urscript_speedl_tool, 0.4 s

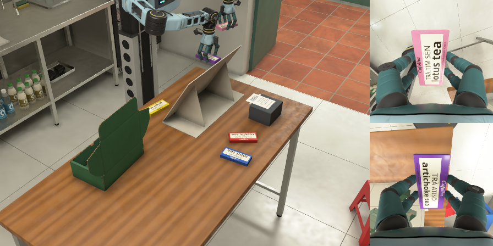R 114 1074 1956, 0 100 1, 61 0 79, 50, tips 19 -32 131, 19 34 131, -19 33 131, -19 -33 131. L 237 1074 2329, -1 100 0, 56 0 -83, 50, tips 19 31 130, 19 -34 131, -19 -34 131, -19 32 131. Base. Camera 1984, 0 61 79, 100 0 0

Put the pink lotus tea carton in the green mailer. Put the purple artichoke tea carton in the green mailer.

speedl(in_tool([0.001, 0.001, 0.000, 0.00, 0.00, 0.00]), a=5) # right
rq_move(175) # right
set_thumb([0.000, 0.000, 0.000]) # right
set_index([0.000, 0.000, 0.000]) # right
set_middle([0.000, 0.000, 0.000]) # right
set_ring([0.000, 0.000, 0.000]) # right
speedl(in_tool([0.001, -0.001, 0.000, 0.00, 0.00, 0.00]), a=5) # left
rq_move(176) # left
set_thumb([0.000, 0.000, 0.000]) # left
set_index([0.000, 0.000, 0.000]) # left
set_middle([0.000, 0.000, 0.000]) # left
set_ring([0.000, 0.000, 0.000]) # left
set_base([0.000, -0.018, 0.055])
